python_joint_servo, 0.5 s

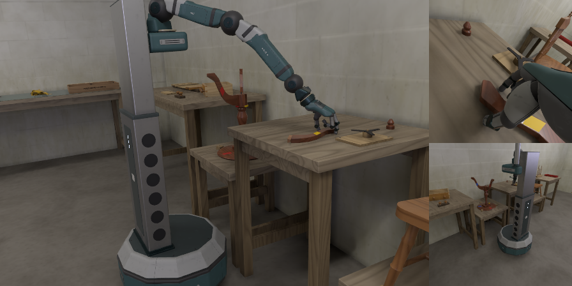R joints 50 99 42 -1 26, 542 -525 815, 26 10 -96, 34 -94 0, 38, tips 14 10 125, 15 83 125, 7 44 74. Torso joints 868. Base. Camera -467 -1550 1154, 42 87 -26, 89 -45 -6
arm.servo_j([0.868, 1.723, 0.740, -0.015, 0.455])
arm.gripper.move(0.038)
arm.move_thumb(0.014, 0.010, 0.125)
arm.move_index(0.015, 0.083, 0.125)
arm.move_middle(0.007, 0.044, 0.074)
torso.move(0.868)
base.move(0.000, 0.000, 0.000)

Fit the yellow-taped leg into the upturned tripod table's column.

arm.servo_j([0.869, 1.729, 0.732, -0.016, 0.455])
arm.gripper.move(0.028)
arm.move_thumb(0.015, 0.015, 0.125)
arm.move_index(0.015, 0.073, 0.125)
